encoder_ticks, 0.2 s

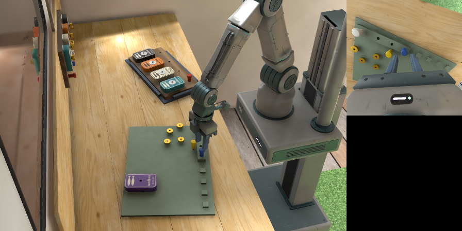R joints -21 16 4 127 -2 36 10, 419 154 91, 0 0 -100, -28 96 0, 34. Torso joints 489. Base. Camera 767 1180 1174, -17 -73 -66, -97 24 -1
1811,2229,2089,3496,2021,2463,2158,34,489,0,0,2048

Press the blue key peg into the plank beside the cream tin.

1808,2264,2086,3508,2016,2415,2163,34,489,0,0,2048
